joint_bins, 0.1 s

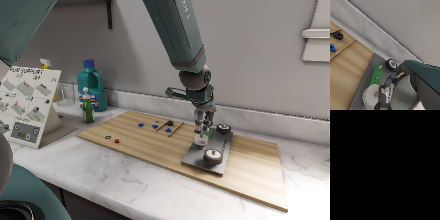R joints 4 25 116 2 0, 604 -20 91, 1 0 -100, 100 -6 1, 9, tips 17 30 107, 18 63 108, 6 45 62. Torso joints 689. Base. Camera 83 -232 362, 76 55 -34, 59 -80 3

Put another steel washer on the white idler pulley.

128 129 128 127 128 0 128 128 128 128 128 128 128 128 128 128 128 128 128
